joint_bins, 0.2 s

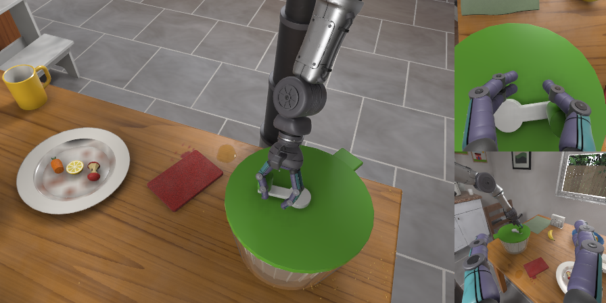R joints 126 112 45 128 -22 -44 -3, 259 -203 1328, 42 90 -7, 90 -41 11, 83, tips 0 -50 96, 8 49 97, -8 49 97. L joints 74 19 10 49 68 10 16, 428 330 992, 44 26 -86, 34 -93 -11, 25, tips 0 19 97, 8 -18 97, -8 -18 97. Torso joints 628. Camera 708 528 1498, -43 -49 -76, -76 65 0

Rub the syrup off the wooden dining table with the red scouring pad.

128 128 128 128 128 128 128 255 128 128 128 128 128 128 128 128 128 131 128 137 138 106 138 144 78 128 128 128 128 128 128 128 128 128 128
